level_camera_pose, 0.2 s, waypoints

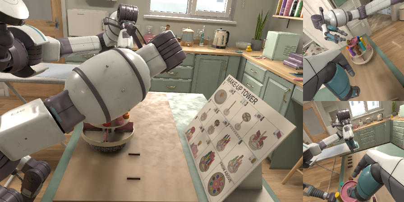R -92 253 744, -70 69 20, 29 3 96, 18, tips 21 31 153, 23 85 155, 9 54 92. L -107 283 1018, 0 100 1, -17 -1 99, 19, tips 21 -30 153, 22 -85 155, 9 -55 93. Camera 1343, 3 39 92, 100 -7 0
R477563436430569520529503596018t500500500i500500500m500500500 L473571505500600501483499599019t500500500i500500500m500500500

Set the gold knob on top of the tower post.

R477567436431569520531503595018t499499500 L473571505500600501483499599020
